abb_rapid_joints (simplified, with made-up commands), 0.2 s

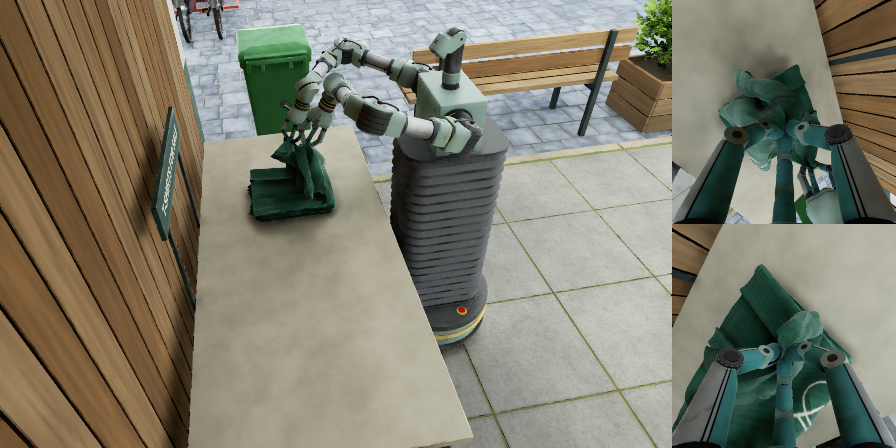R joints 108 38 -112 96 -118 77 26, 612 -215 1027, 37 1 -93, -90 -22 -37, 2, tips 0 -11 144, 7 5 143, -7 4 143. L joints 116 16 -99 100 -125 96 62, 561 16 1145, 50 0 -87, 86 11 49, 0, tips 0 10 144, 5 -4 142, -5 -2 142. Torso joints 393. Base. Camera 678 1605 2117, -10 -75 -65, -99 16 -4
T_ROB_R: MoveAbsJ [107.9,38.2,-112.2,96.2,-117.7,76.8,25.6], v10, fine, tool0;
T_ROB_R: g_MoveTo 2.3;
T_ROB_R: Set_thumb [0.0,-11.2,144.5];
T_ROB_R: Set_index [7.0,4.6,142.7];
T_ROB_R: Set_middle [-6.6,4.2,142.8];
T_ROB_L: MoveAbsJ [115.6,15.8,-99.3,100.1,-125.4,96.3,62.4], v10, fine, tool0;
T_ROB_L: g_MoveTo 0.0;
T_ROB_L: Set_thumb [0.0,10.3,143.5];
T_ROB_L: Set_index [5.3,-3.9,142.4];
T_ROB_L: Set_middle [-4.6,-1.5,141.7];
Set_torso [393.4];
Set_base [0.0,0.0,0.0];

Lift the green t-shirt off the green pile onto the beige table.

T_ROB_R: MoveAbsJ [111.2,41.8,-112.2,100.6,-119.2,78.6,28.2], v150, fine, tool0;
T_ROB_R: g_MoveTo 18.2;
T_ROB_R: Set_thumb [0.0,10.4,130.5];
T_ROB_R: Set_index [-16.9,-10.4,122.7];
T_ROB_R: Set_middle [17.9,-9.7,122.1];
T_ROB_L: MoveAbsJ [116.3,15.8,-99.6,100.0,-124.9,96.6,60.7], v20, fine, tool0;
T_ROB_L: g_MoveTo 18.1;
T_ROB_L: Set_thumb [0.0,-9.3,131.0];
T_ROB_L: Set_index [-17.6,10.2,123.0];
T_ROB_L: Set_middle [18.5,10.2,122.7];
Set_base [0.1,0.0,0.0];
